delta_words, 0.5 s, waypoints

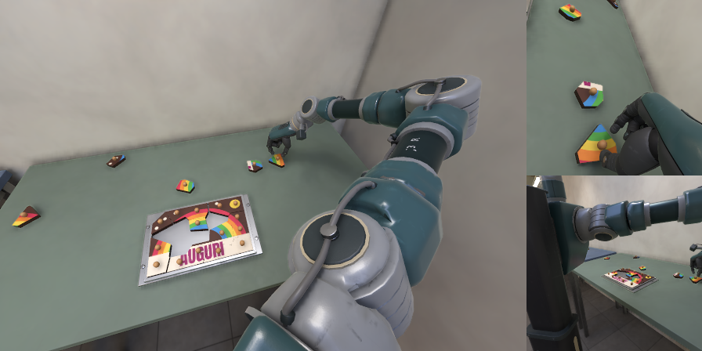R 55 533 580, 0 100 0, -95 0 32, 14, tips 15 26 124, 15 67 125, 6 43 74, -10 40 66, -21 39 59. Base. Head -55 49. Camera 581, 0 75 66, 100 0 0

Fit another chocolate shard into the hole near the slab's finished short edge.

R right 1 down 18 near 1 close 6t500505500i500496500m500500500r500500500l500500500 B500500500
